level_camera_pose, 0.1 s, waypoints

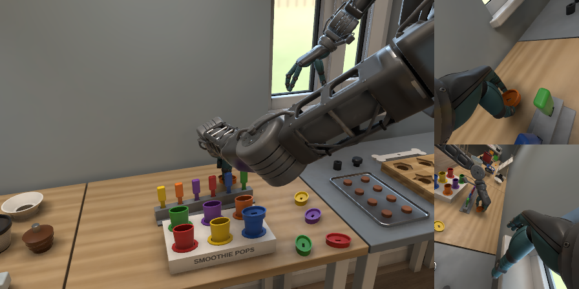R 297 275 1098, 0 100 0, -100 0 1, 96, tips 15 -12 123, 21 106 124, 4 106 125, -13 107 122. L 15 525 935, -1 100 0, -24 0 -97, 20, tips 15 -21 124, 15 -69 125, 7 -43 69, -10 -40 62. Base. Camera 568, -1 40 92, 100 4 0
R574569524500600500400500501096t500500500i500500500m500500500r500500500 L504631484499600500476500403020t500500500i500500500m500500500r500500500 B500500500

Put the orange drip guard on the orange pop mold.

R574569524500600500400500502096 L504617482498600501475500403005t501488498i501512497m500500497r500500497 B500501499
